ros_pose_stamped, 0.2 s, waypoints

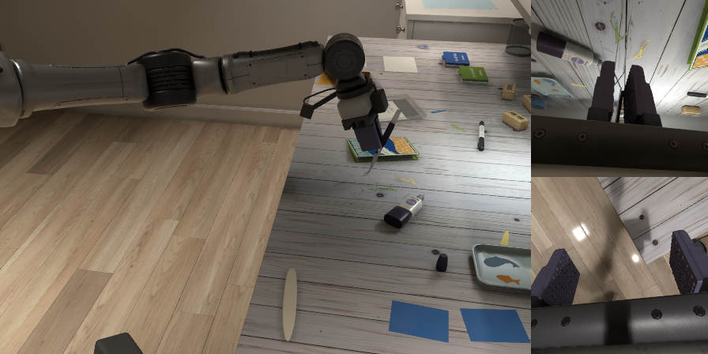R 573 -45 183, 8 59 -81, 99 -10 2, 94. L 545 720 100, 38 3 -93, -8 100 -1, 14. Base. Camera 786 -186 603, -39 75 -54, 89 45 -1
right_pose: {position: {x: 0.5734, y: -0.0451, z: 0.1830}, orientation: {x: -0.704, y: -0.639, z: -0.237, w: 0.201}}
right_gripper: {position: 0.0940}
left_pose: {position: {x: 0.5447, y: 0.7196, z: 0.0996}, orientation: {x: -0.042, y: 0.981, z: 0.005, w: 0.192}}
left_gripper: {position: 0.0136}
base: {forward: 0.0000, left: 0.0000, turn_left: 0.000}

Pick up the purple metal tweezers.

right_pose: {position: {x: 0.5735, y: -0.0449, z: 0.1830}, orientation: {x: -0.704, y: -0.639, z: -0.238, w: 0.200}}
left_pose: {position: {x: 0.5518, y: 0.7109, z: 0.0950}, orientation: {x: -0.020, y: 0.968, z: 0.003, w: 0.251}}
left_gripper: {position: 0.0119}
base: {forward: 0.0000, left: 0.0001, turn_left: 0.000}
